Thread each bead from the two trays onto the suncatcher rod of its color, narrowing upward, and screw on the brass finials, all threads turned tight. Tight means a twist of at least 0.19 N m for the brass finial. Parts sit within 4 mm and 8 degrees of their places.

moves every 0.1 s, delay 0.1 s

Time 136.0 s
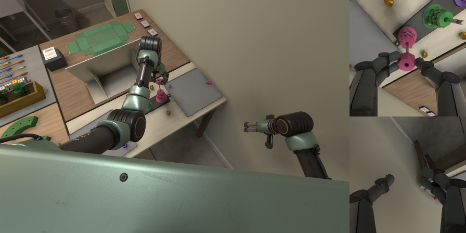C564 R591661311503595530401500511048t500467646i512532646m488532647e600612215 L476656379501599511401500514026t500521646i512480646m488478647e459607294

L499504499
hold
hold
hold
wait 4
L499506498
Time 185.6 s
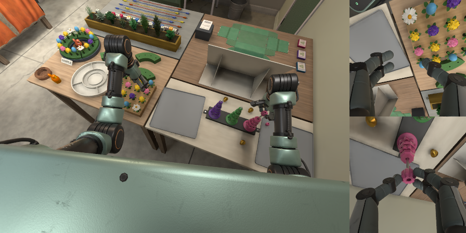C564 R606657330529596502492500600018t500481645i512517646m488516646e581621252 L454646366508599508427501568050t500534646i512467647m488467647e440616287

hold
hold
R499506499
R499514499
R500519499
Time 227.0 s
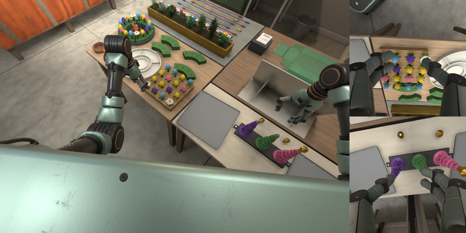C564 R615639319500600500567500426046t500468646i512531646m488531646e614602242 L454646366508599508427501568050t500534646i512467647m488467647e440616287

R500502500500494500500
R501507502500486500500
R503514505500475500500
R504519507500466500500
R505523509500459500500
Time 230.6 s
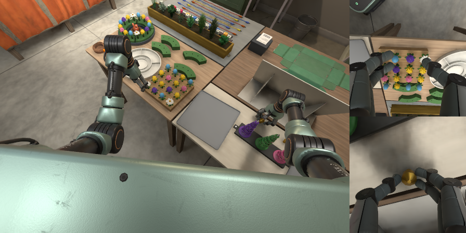C564 R627696337500600500447500585023t500481646i512521646m488520646e593607271 L454646366508599508427501568050t500534646i512467647m488467647e440616287

R499497498t500503499i500499500m500499500
R499492498t500508497i500496498m500496498
R499486499500498500500t500513495i500492497m500492497
R498477498500487500500t500514495i500490497m500490497
R496469496500474500500t500513495i500490497m500490497
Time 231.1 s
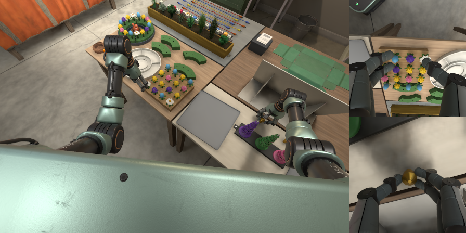C564 R626693337500600500446500584019t500483645i512520646m488519646e593608269 L454646366508599508427501568050t500534646i512467647m488467647e440616287

R493459495500462500500
R490452494500454500500
R487450492500451500500
R485453491500451500500
R483457490500451500500
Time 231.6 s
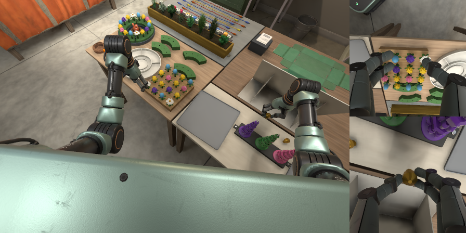C564 R622672335500600501404500529019t500484645i512520646m488518646e597611259 L454646366508599508427501568050t500534646i512467647m488467647e440616287

R480461488499450500500
R478467486499451500500
R476472486500451500500
R473480484500452501500
R472486483500453500500
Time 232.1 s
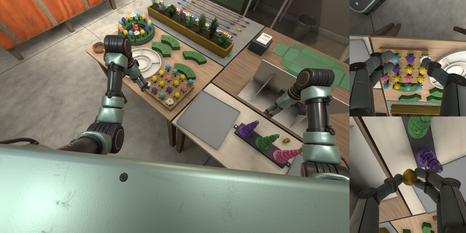C564 R612653329500600500418500442019t500484645i512520646m488518646e600611251 L454646366508599508427501568050t500534646i512467647m488467647e440616287

R474494485500461500500
R478499487499468500500
R483502490499477501500
R489503493500486500500
R494502496500493500500
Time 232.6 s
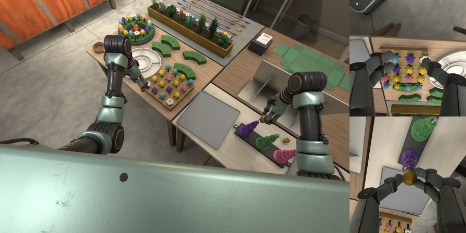C564 R600650322500600500472500404019t500484645i512520646m488518646e597615246 L454646366508599508427501568050t500534646i512467647m488467647e441616287

hold
hold
R499500501
R499502502
R499504501
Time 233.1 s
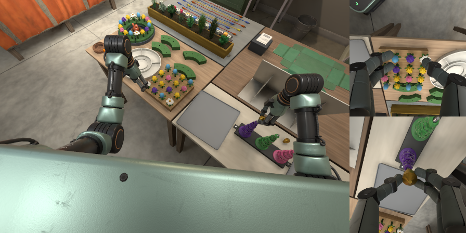C564 R598652322500600500478500402019t500484645i512520646m488518646e595616245 L454646366508599508427501568050t500534646i512467647m488467647e440616287

R499506499
R499507498
R500506499
hold
hold
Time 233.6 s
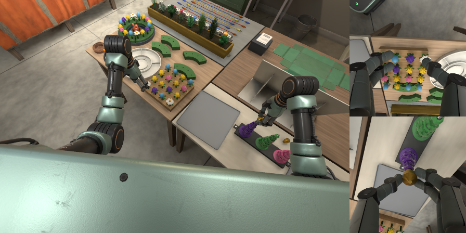C564 R598655322500600500478500402019t500484645i512520646m488518646e594617245 L454646366508599508427501568050t500534646i512467647m488467647e440616287

R499498499
hold
R499499499500501500500t500514495i500488496m500488496
R500499498501507500500t500515493i500486495m500487495
R501498496501516500500t500516493m500486495
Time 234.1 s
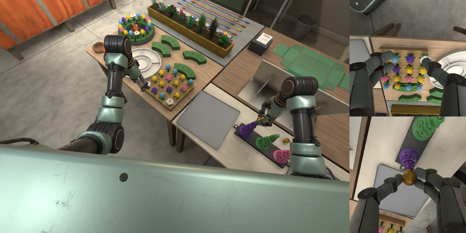C564 R598656322500600500477500403018t500484645i512520646m488518646e594617245 L454646366508599508427501568050t500534646i512467647m488467647e440616287

R501497496500534500500
R501498497500549500500
R500498497500556499500
R500498497500557499500
R500498497500558500500
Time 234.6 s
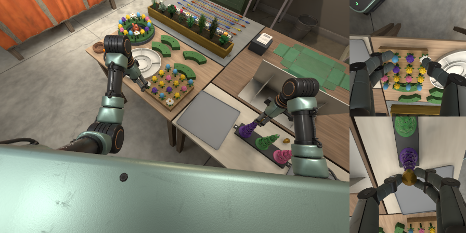C564 R598656321500600501422501438018t500483645i512519646m488517646e594617243 L454646366508599508427501568050t500534646i512467647m488467647e440616287

R499498497500558500500
R499498497500557500500
R499498497500558500500
R498498497500557500500
R498498498500559500500
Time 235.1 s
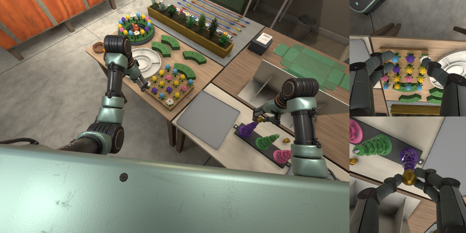C564 R599656321501600500407501537018t500483645i512519646m488518646e594617243 L454646366508599508427501568050t500534646i512467647m488467647e440616287

R498498498500558500500
R498498499500558500500
R498498499500558500500
R498498499501558500500
R498498500501558500500
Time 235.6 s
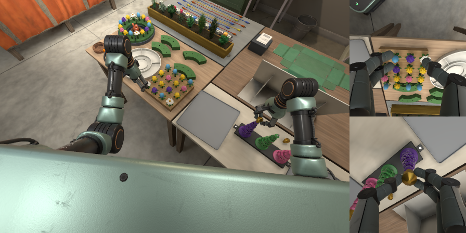C564 R598656321500600499488501599018t500483645i512519646m488517646e594617244 L454646366508599508427501568050t500534646i512467647m488467647e440616287

R499498500500558500500
R499498500500557500500
R499498500500557500500
R500498500500558500500
R500498501500558500500
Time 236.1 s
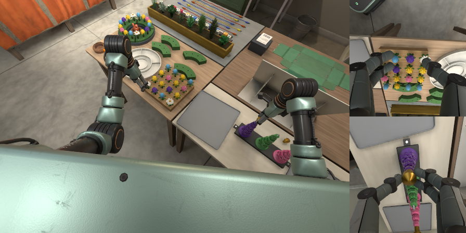C564 R598656321499600499580501559018t500483645i512519646m488517646e594617244 L454646366508599508427501568050t500534646i512467647m488467647e441616287

R500498500500557499500
R501498500500559499500
R501498500500557500500
R501498500500557500500
R502498499500557499500
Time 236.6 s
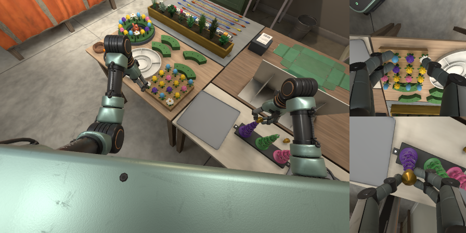C564 R598656321499600500591501458018t500483646i512518646m488517646e594617244 L454646366508599508427501568050t500534646i512467647m488467647e441616287

R502498499500555499500
R501498499500545500500
R501498498500532500500
R501498498500517500500
hold
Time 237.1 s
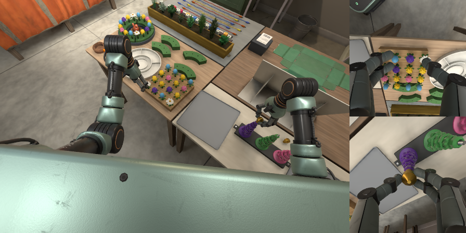C564 R598656321499600500526500404018t500483646i512518646m488517646e594617244 L454646366508599508427501568050t500534646i512467647m488467647e441616287

hold
hold
R501498498500498499500t500509497i500494498m500494498
R500498498500495499500t500501500i500499500m500499500
R500498498500491500500t500499500i500502500m500501500
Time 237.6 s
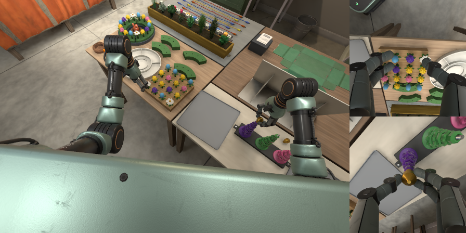C564 R598656321500600500522500402019t500482646i512519646m488517646e594617244 L454646366508599508427501568050t500534646i512467647m488467647e441616287

R500499498500485500500t500498500i500503500m500503500
R500499498500469500500t500497500i500504500m500504500
R499499498500452500500t500498499i500502500
R499499498500444500500t500498499i500500499
R499499499500442500500i500499500
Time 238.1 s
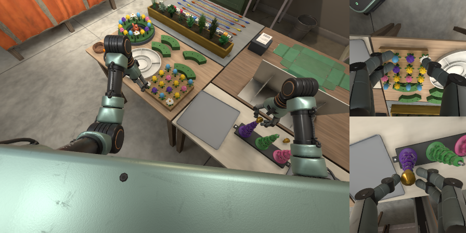C564 R598656321500600500571500429027t500478646i512522646m488522646e594617244 L454646366508599508427501568050t500534646i512467647m488467647e440616287

R499499499500442500500t500498500
R499499498500442500500i500501501
R499499498500442500500m500501500
R500499498500442500500
R500499498500442500500
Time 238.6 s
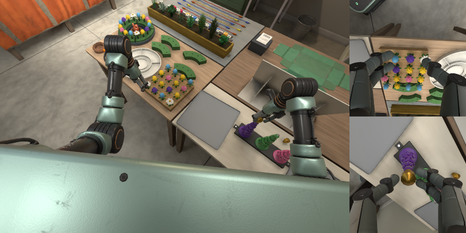C564 R598656321500600499596500527029t500476645i512522647m488522647e594617244 L454646366508599508427501568050t500534646i512467647m488467647e440616287

R500499498500443500500
R500499499500442500500
R500499499500441500500
R500499499500441500500
R500499499500442500500
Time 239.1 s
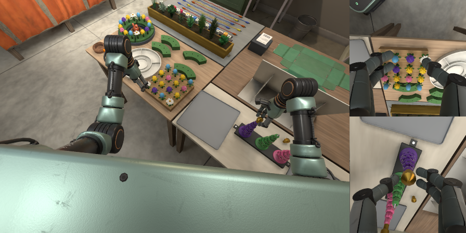C564 R598656321500600499523501597029t500476645i512522647m488523647e594617244 L454646366508599508427501568050t500534646i512467647m488467647e440616287

R500499499500442500500
R500499499500442500500
R500499499500443500500
R500498499500442500500
R500498499500442500500
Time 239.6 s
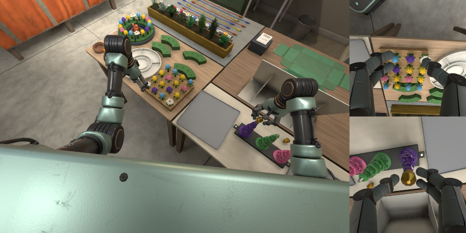C564 R598656321501600500426501567029t500476645i512522647m488523647e594617244 L454646366508599508427501568050t500534646i512467647m488467647e440616287

R500499500500442500500
R500499500500441500500
R499499500500442500500
R499499499500442500500
R499499499500441500500
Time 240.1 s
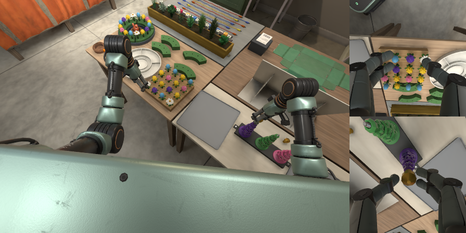C564 R599656321500600500405500468029t500476645i512522647m488523647e594617244 L454646366508599508427501568050t500534646i512467647m488467647e440616287

R499499499500442500500
R499499500500452500500
R499499500500465500500
R499499499500480500500
hold
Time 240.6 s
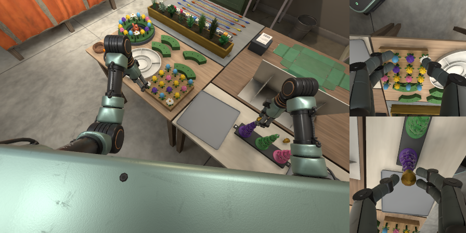C564 R598656322500600500461500408029t500476645i512522647m488523647e594617244 L454646366508599508427501568050t500534646i512467647m488467647e440616287

hold
R500499499500502500500t500503500i500497500m500498500
R500499499500504500500t500505500i500495500m500495500
R500498499501505500500t500505500i500495500
R499498499501506500500t500505500i500495500m500495500
